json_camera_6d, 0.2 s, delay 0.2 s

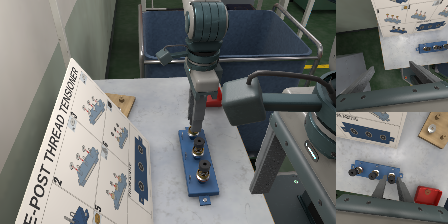R 68 23 703, -3 76 66, -13 -65 75, 35. L 129 142 313, -2 75 66, -10 -66 75, 128. Base. Camera 555, 2 -75 -66
{"right": {"position": [0.068, 0.023, 0.703], "rotation": [-0.991, 0.068, -0.117, -0.133, -0.652, 0.746], "gripper": 0.035}, "left": {"position": [0.129, 0.142, 0.313], "rotation": [-0.994, 0.052, -0.094, -0.105, -0.657, 0.746], "gripper": 0.128}, "base": [0.000, 0.000, 0.000]}

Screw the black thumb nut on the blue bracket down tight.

{"right": {"position": [0.068, 0.023, 0.703], "rotation": [-0.383, 0.602, -0.701, -0.924, -0.266, 0.276], "gripper": 0.035}, "left": {"position": [0.129, 0.142, 0.313], "rotation": [-0.994, 0.051, -0.095, -0.105, -0.657, 0.747], "gripper": 0.128}, "base": [0.000, 0.000, 0.000]}
